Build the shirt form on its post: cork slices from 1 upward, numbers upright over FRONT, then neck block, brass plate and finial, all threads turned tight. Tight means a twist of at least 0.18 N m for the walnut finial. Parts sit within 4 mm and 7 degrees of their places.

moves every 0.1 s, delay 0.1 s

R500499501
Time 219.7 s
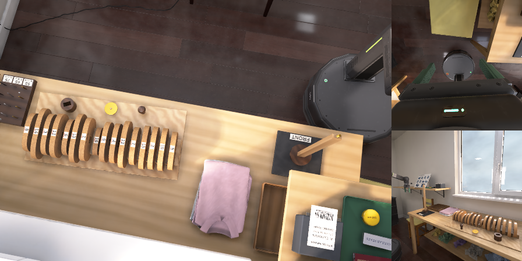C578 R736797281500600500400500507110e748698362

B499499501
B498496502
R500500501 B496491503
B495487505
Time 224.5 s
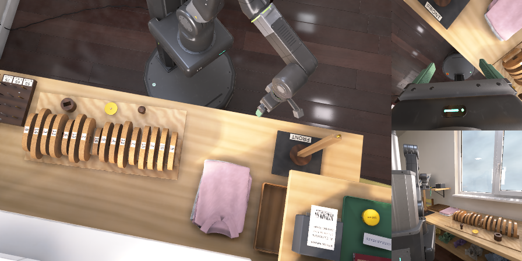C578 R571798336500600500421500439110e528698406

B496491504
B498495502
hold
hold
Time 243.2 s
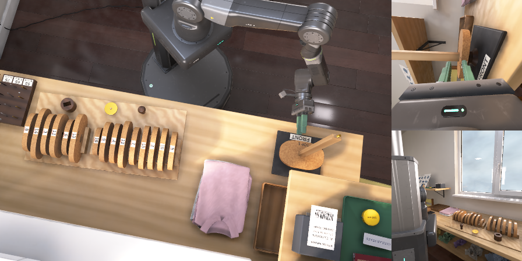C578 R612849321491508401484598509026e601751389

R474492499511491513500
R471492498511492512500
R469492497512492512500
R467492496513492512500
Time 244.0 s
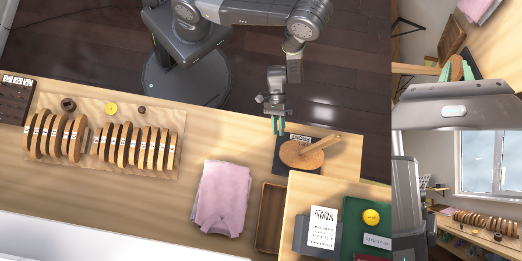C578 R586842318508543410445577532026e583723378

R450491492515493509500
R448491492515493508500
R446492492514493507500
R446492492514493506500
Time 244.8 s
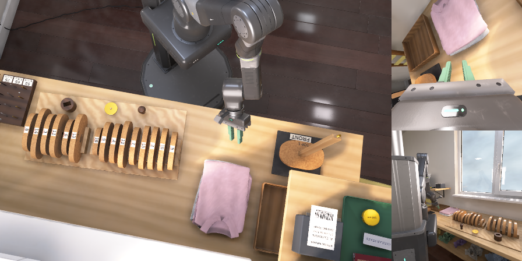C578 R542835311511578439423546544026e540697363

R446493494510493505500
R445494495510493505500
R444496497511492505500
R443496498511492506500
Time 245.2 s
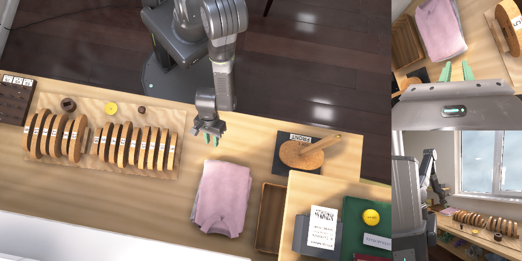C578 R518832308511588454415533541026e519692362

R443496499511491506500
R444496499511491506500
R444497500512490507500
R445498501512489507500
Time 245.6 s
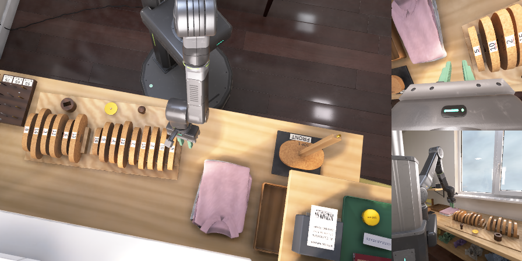C578 R494831307509595470408519533026e503691361

R448499502513489507500
R452500502513489507500
R462503503512491506500
R472507503510493504500
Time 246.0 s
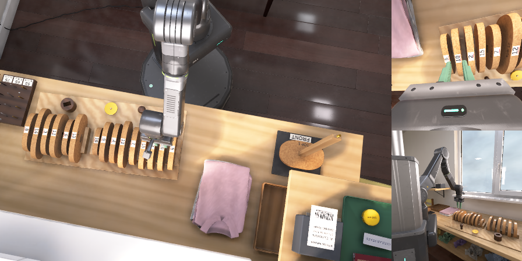C578 R471830307503599490402505519026e492694358

R485511502506496502500
R495512501502499501500
R500508501
hold
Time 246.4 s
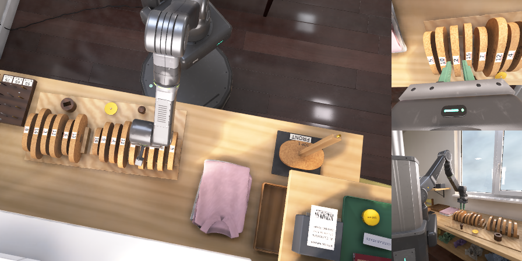C578 R462835308500600500401500513026e488699353

hold
hold
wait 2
R502500501
hold
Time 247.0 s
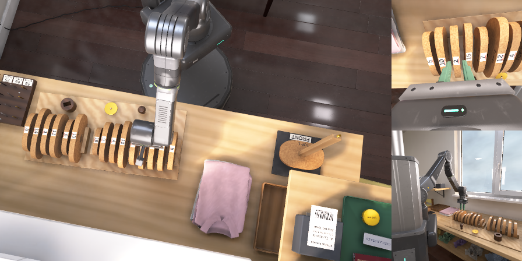C578 R463835308500600500401500513026e488699352

hold
R501499501
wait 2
R500503502
R500509502
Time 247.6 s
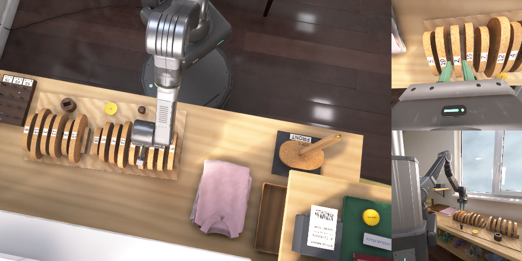C578 R463835308500600500401500513026e488699352

R500515502
R500519501
R500519501
R500516501
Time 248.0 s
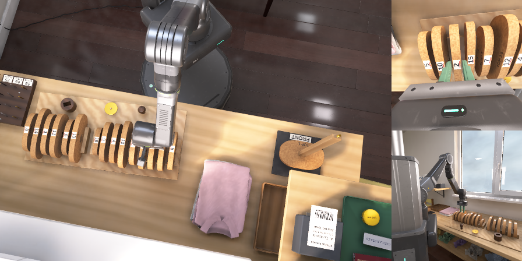C578 R463843308500600500401500513026e488703349

R500509501
hold
hold
R501499501500500500474
hold
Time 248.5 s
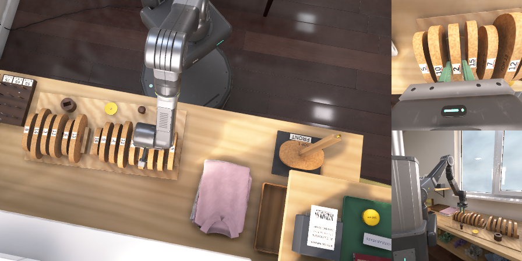C578 R463846308500600500401500513026e487706346

R500499501
hold
hold
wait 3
R500493501
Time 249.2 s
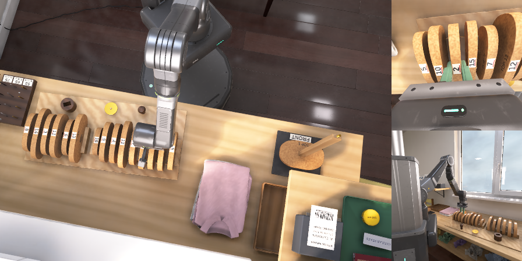C578 R463846308500600500401500513020e487706346

R500485501
R501472501
R501460501
R501450501499500500500
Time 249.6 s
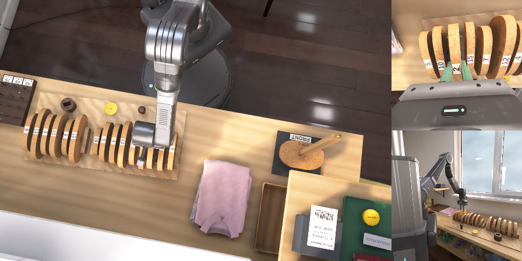C578 R463838308500600500401500513020e488702350

R501447500497500500500
R504447498493500501500
R508450496489501501500
R513456495486503499500
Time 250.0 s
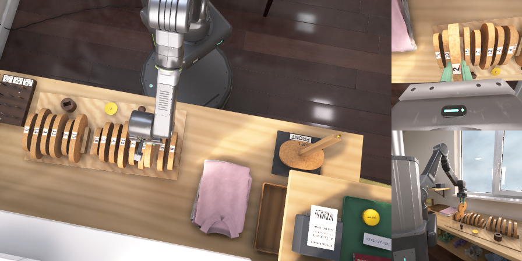C578 R464815307499600492401500513020e491689364

R516463493484506497500
R520468492483507495500
R523470492483506495500
R526471492483505495500
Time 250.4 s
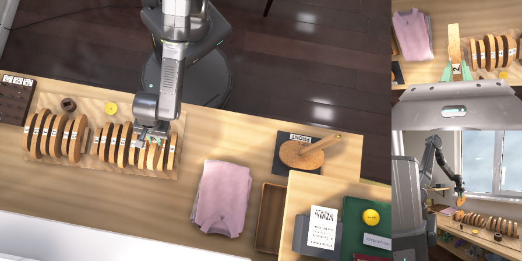C578 R472800303502595469403509521020e495679380

R529472491482505494500
R533472491482505493500
R536472491483505493500
R539472491483504492500
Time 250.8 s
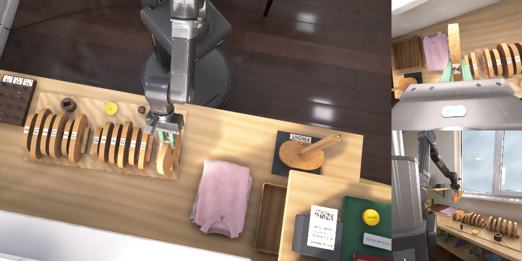C578 R485788299507583445406524524020e500674393

R541473491484504491500
R544473491484504491500
R547473491484503490500
R550473493484503489500
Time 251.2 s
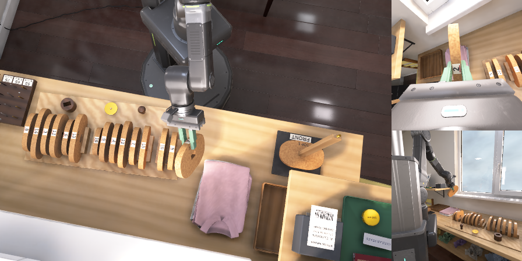C578 R503777295512566426412541522020e504671402

R551473494485503489500
R553473495486502489500
R554474496487502488500
R555475497488503487500
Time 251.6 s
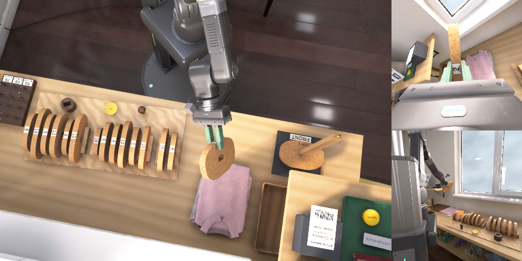C578 R524766292518546413421559515020e508670407

R554476498489503487500
R553477500490502488500
R553479501490502487500
R553481503491503487500
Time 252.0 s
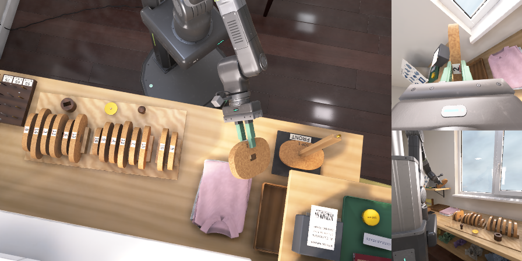C578 R547756292521528406434575508020e513671407

R553482504492504487500
R553483505492504486500
R552485507493505486500
R551486509493506486500
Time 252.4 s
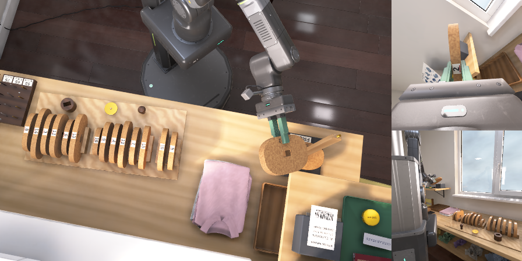C578 R570749293518513403451587502020e522673404

R551488511494506486500
R551491512495507485500
R549493514495509485500
R547497516496510485500
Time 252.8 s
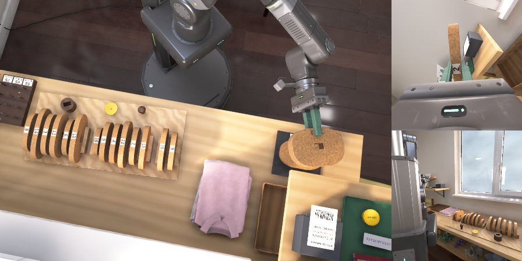C578 R593745298508502400472596500020e535677402

R544501517497510485500
R537507517498511486500
R530512516499512488500
R520516513500512491500
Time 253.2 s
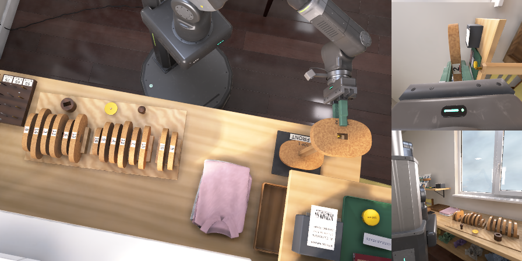C578 R611747305492499400493600499020e552684400

R511517508500510494500
R504515504500505497500
R500511501
R498505501
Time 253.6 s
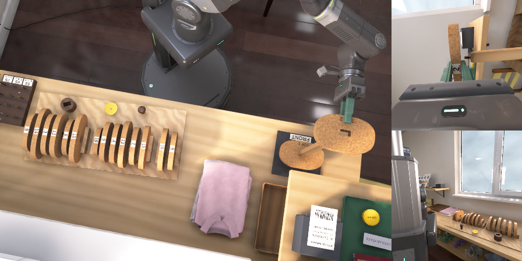C578 R616754308480500402500600500020e563692398

hold
R499499500
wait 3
R497499500
R496499500
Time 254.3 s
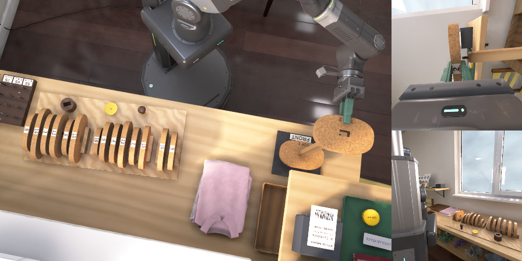C578 R616755308480500402500600500020e564692398

hold
hold
hold
R499504500
R498509500
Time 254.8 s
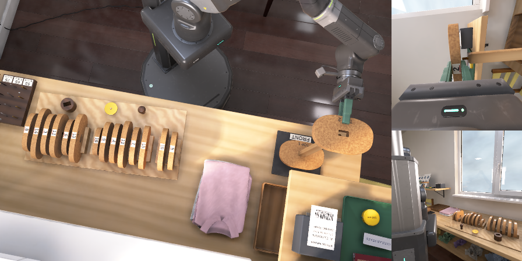C578 R615755308480500402500600500020e563692398

R498513500
R498513500
R499511500
R499510500
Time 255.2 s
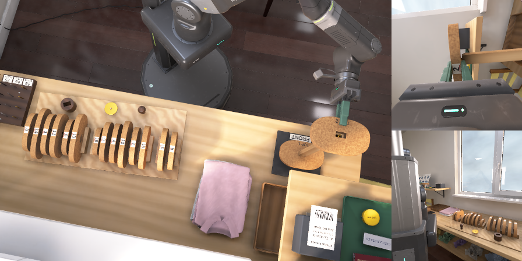C578 R615760308480500402500600500020e566694396

R499514501
R499520501
R499530500
R498541500
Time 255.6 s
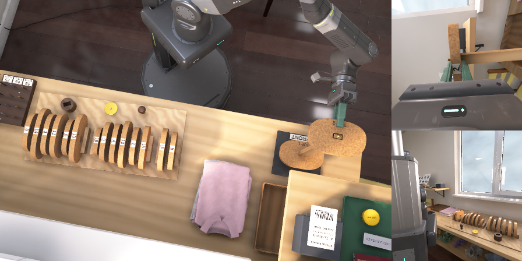C578 R615767308480500402500600500020e569698395

R498549500
R499552501
R499552501
R499552501
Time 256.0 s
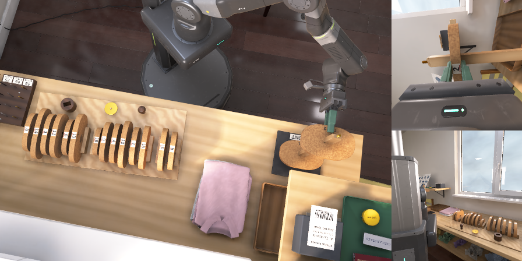C578 R615787308480500402500600500020e579709391

R498553501
R498553501
R499553500
R499553500
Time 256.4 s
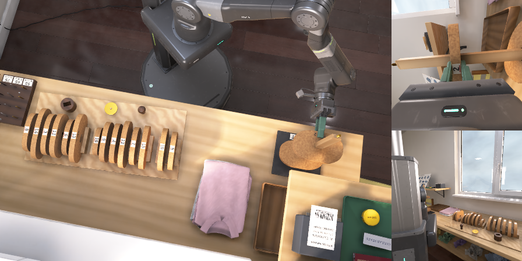C578 R615811308480500402500600500020e589726386

R499552501
R499549501
R498542501501500500500
R498532501
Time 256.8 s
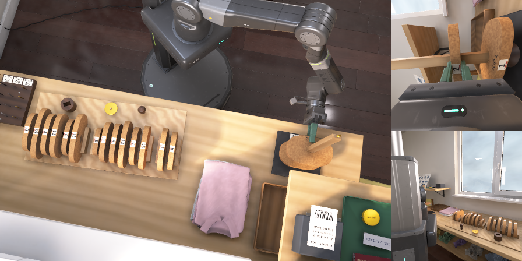C578 R615833308480500402500600500020e596746383

R499521501
R499513500500500500510
R499506501500500500506
hold
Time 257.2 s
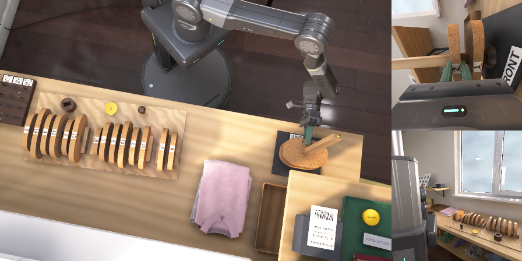C578 R615844308480500402500600500020e599755382

hold
hold
hold
hold
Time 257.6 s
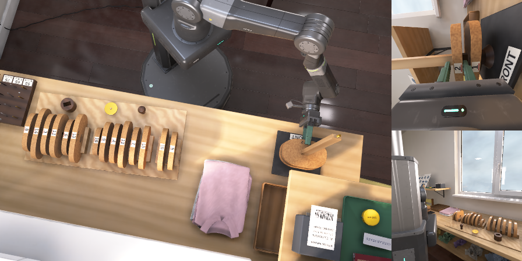C578 R615845308480500402500600500030e599756382

hold
hold
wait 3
R499499501
R499500504
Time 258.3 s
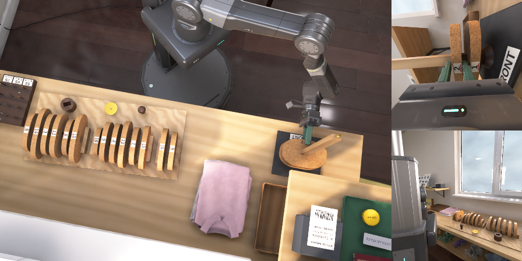C578 R615845308480501402500600501027e599755382

R500501509
R501501513
R502500517
R502500520500500501500
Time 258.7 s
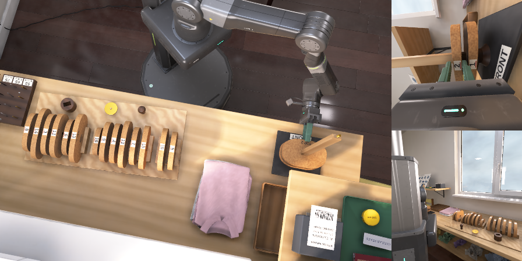C578 R616846313480500402500600500026e600756385

R498499521502497504500
R493499519505494508500
R488499515507492511500
R485499511508492512500
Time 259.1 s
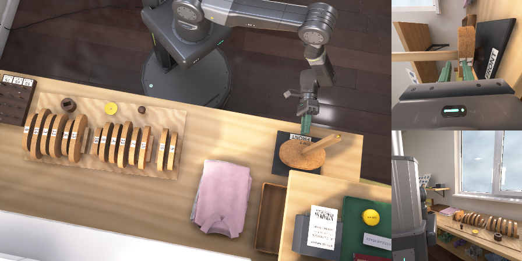C578 R615846321486504401491599505026e601753389

R482499508509492513500
R479499506510491514500
R476498505511491514500
R473498505511492514500
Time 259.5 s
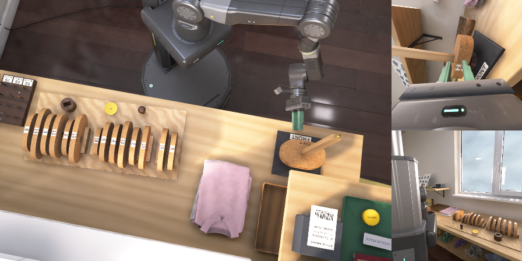C578 R607846324497516401470594516026e599744390

R470498505511493513500
R468498504511493513500
R465497503512494513500
R462497503513494513500
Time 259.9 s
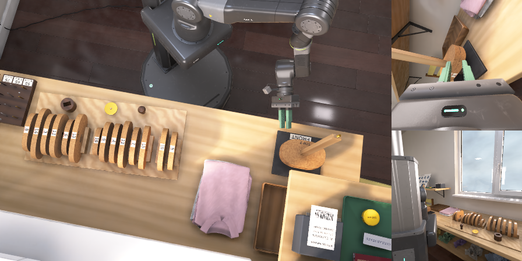C578 R594845326504532405449582526026e593733388

R458497502513494512500
R454496502514495512500
R450496502515496511500
R446495501515496510500
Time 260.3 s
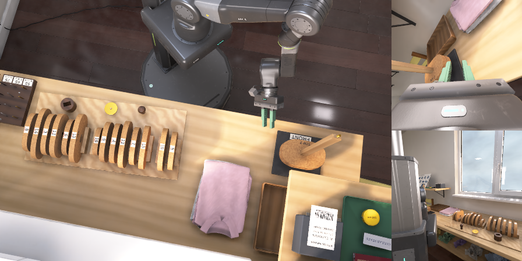C578 R576844327503552414433565536026e583721381

R444495501514497509500
R444494501514499508500
R444494500514500506500
R444494500513501504500
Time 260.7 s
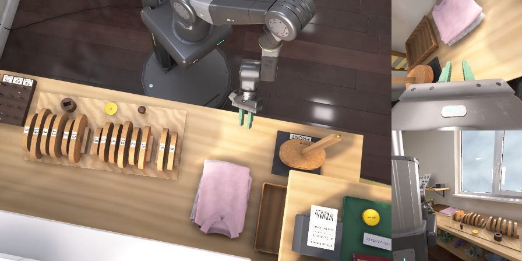C578 R552842327499569428424547546026e567709372

R444494500512501503500
R444493499511502502500
R444493499510503501500
R444493499509504500500
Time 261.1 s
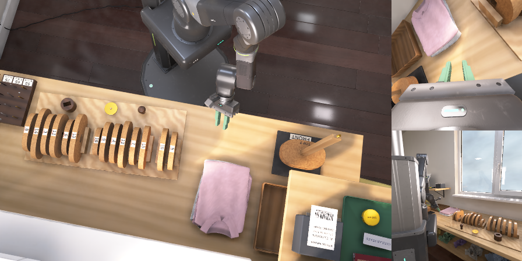C578 R525839326495582442424534555026e538697363

R445493499508504499500
R445493499507504498500
R445493499506503498500
R445493499506503499500
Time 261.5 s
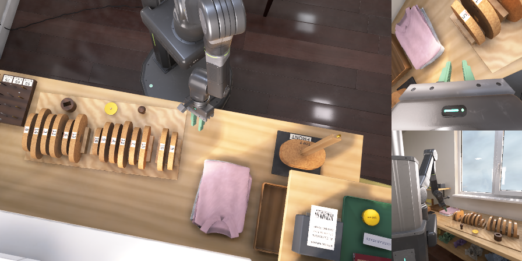C578 R504836325494587451427530562026e521692361

R445493498505503499500
R446494497504503498500
R446494498503501499500
R445494499503500500500
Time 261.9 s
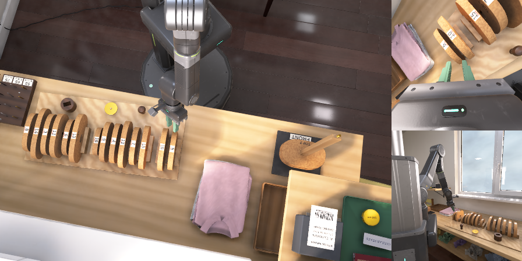C578 R480833324495590458430527566026e499689364

R445494499503500500500
R446494499503499500500
R446494499503497500500
R446494498503496501500
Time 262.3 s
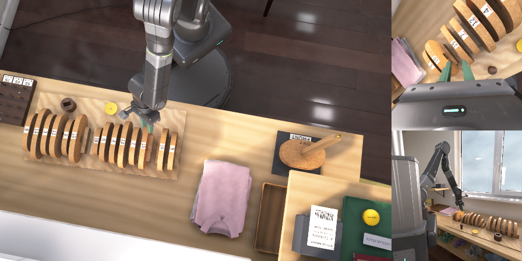C578 R456830323497592462429525566026e483688368

R446495498503495501500
R447495498503495501500
R446495499503494502500
R446495499503492503500
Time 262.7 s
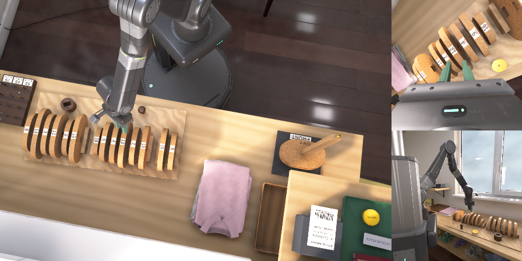C578 R429828321499594466423521560026e467692370

R446495499504491502500
R446496499505491502500
R446497499505490503500
R446497499505489503500
